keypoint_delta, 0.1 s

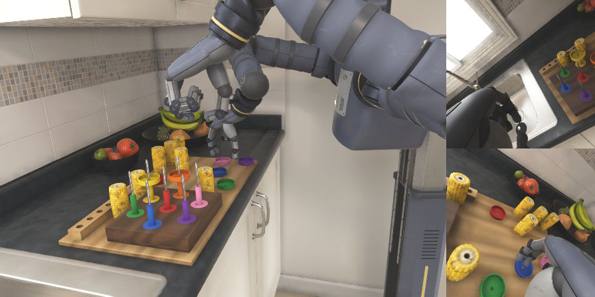R -14 320 959, 0 100 0, -73 0 68, 62, tips 15 8 125, 24 85 126, 6 85 126, -10 40 66, -21 40 59. L -44 130 535, 0 100 0, 97 0 -26, 6, tips 17 -32 106, 18 -63 108, 7 -43 74, -10 -40 66, -22 -39 60. Base. Camera 437, -2 31 95, 100 6 0

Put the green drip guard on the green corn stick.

R500504499503500498496500504t500501500i500500500m500500500r500500500l500500500 L500500500496500501504500499t500500500i500500500m500500500r500500500l500500499 B500500500
